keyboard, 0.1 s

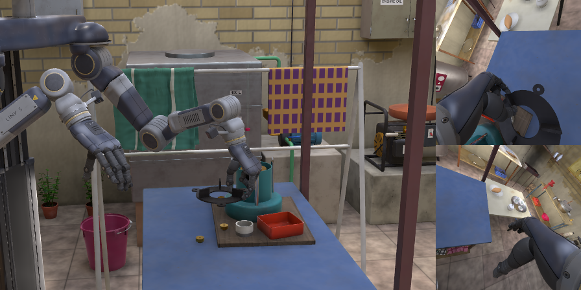R -254 403 1225, 0 100 0, 88 0 -48, 96, tips 15 -12 123, 21 106 124, 4 106 125, -13 107 122, -28 104 102. L 54 537 1513, -25 96 15, -83 -29 47, 18, tips 16 -24 124, 16 -69 125, 6 -45 63, -10 -43 56, -22 -42 51. Base. Camera 735, 0 26 97, 100 1 0

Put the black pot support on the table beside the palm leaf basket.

L> a7 f11 s19 x15
